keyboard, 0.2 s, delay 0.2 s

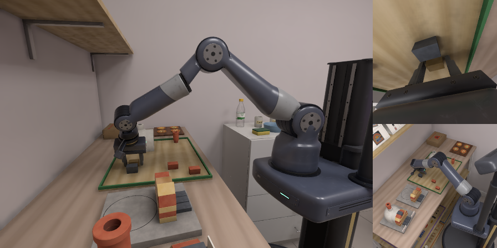R -218 310 676, -7 90 42, -99 0 -17, 52. Base. Camera 335, 0 22 98, 100 1 0

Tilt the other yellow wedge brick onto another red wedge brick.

> x16
